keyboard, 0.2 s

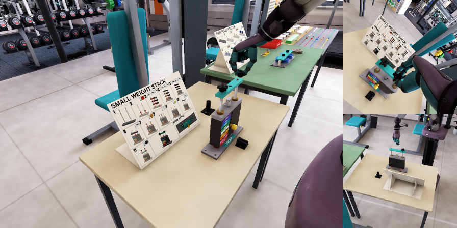R 244 285 689, -2 100 -1, -87 -1 49, 12, tips 14 32 124, 25 58 127, 5 61 124, -10 43 56, -22 42 51. Base. Camera 640, -3 56 83, 100 5 0

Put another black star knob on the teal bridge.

> d8 f12 w34 j1 x12
